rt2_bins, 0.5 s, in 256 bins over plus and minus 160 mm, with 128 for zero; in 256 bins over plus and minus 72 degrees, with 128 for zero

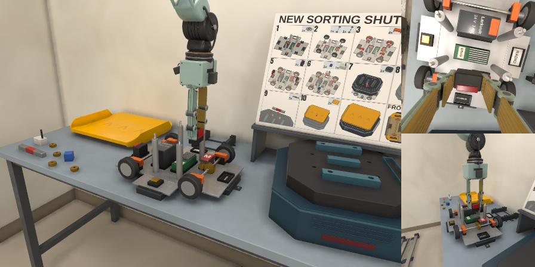R 861 -71 188, 0 1 -100, 100 5 0, 55. Base. Camera 52 -495 510, 84 42 -34, 46 -89 3

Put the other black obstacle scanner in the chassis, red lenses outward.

0 130 47 85 128 128 124 193 128 128 128
